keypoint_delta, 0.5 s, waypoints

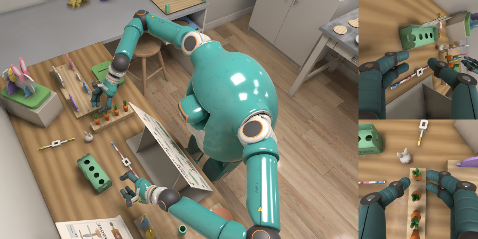R -287 962 736, -45 81 -37, -63 0 77, 26, tips 0 -22 145, 12 21 146, -12 21 146. L -132 966 382, -70 58 43, -22 -74 63, 30, tips 0 24 146, 12 -23 146, -12 -23 146. Base. Camera 1899, 6 81 58, 100 -7 0

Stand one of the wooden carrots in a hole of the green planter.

R487531485503501501503501500t500500500i500500500m500500500 L500500500499497503501504497t500500500i500501500m500501500 B500500500
